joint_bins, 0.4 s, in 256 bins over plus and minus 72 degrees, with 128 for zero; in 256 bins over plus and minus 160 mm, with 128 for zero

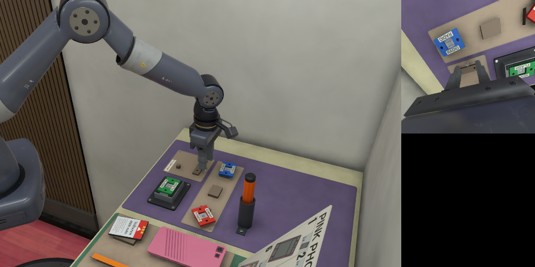R joints 8 57 66 0 56 -140, 610 -81 42, 0 -1 -100, -74 -67 0, 36. Torso joints 524. Base. Camera 267 -829 714, 33 75 -57, 92 -39 1

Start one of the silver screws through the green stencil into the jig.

128 130 128 128 126 128 41 128 128 128 128
